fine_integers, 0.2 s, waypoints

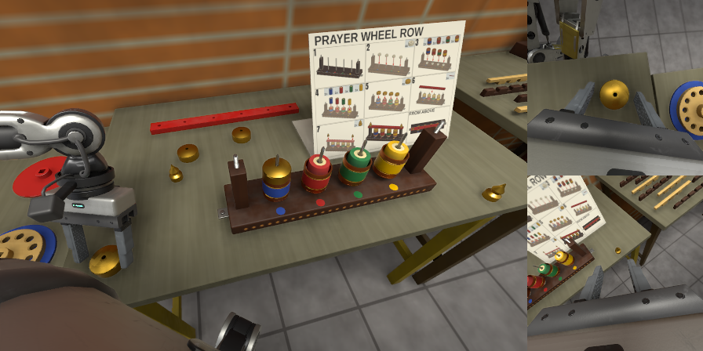R 414 -339 1017, 70 10 -71, 15 -99 0, 43. L 151 337 786, -48 -14 -87, -28 96 0, 71. Base. Head 22 49. Camera 112 30 1166, 61 25 -75, 38 -93 0
41367,-33853,101707,-28428,-2112,-11790,4347,15150,33716,78566,3655,-25945,974,7084,0,0,0,3873,8497

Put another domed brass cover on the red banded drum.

41364,-33855,101707,-28427,-2112,-11791,4347,15147,33710,77902,3658,-25970,977,7084,-3,-4,0,3899,8492
